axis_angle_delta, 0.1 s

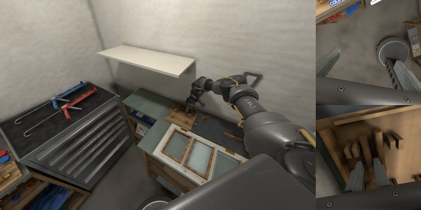R 629 -490 35, 13 12 -98, -67 74 0, 22. L 374 510 357, 0 0 -100, 0 -100 0, 110. Base. Head -21 43. Camera 128 -30 681, 68 -26 -68, -36 -93 0

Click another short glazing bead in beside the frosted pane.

right position: 0.0 0.0 0.0; gripper: 0.0
left position: 0.0 0.0 0.0
base: 0.0 0.0 0.0
